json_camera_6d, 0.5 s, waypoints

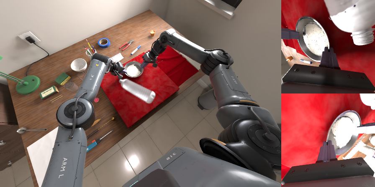R 16 -224 766, -51 36 78, -80 13 -59, 3. L -126 -171 745, 41 1 91, -80 49 35, 3. Base. Camera 1434, 0 -36 -93
{"right": {"position": [0.016, -0.224, 0.766], "rotation": [0.311, 0.923, -0.227, -0.800, 0.126, -0.587], "gripper": 0.003}, "left": {"position": [-0.126, -0.171, 0.745], "rotation": [0.444, 0.870, -0.212, -0.798, 0.492, 0.348], "gripper": 0.003}, "base": [0.000, 0.000, 0.000]}

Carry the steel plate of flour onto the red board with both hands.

{"right": {"position": [0.015, -0.223, 0.768], "rotation": [0.310, 0.924, -0.225, -0.802, 0.126, -0.584], "gripper": 0.000}, "left": {"position": [-0.126, -0.169, 0.748], "rotation": [0.440, 0.873, -0.210, -0.802, 0.487, 0.347], "gripper": 0.000}, "base": [0.000, 0.000, 0.000]}
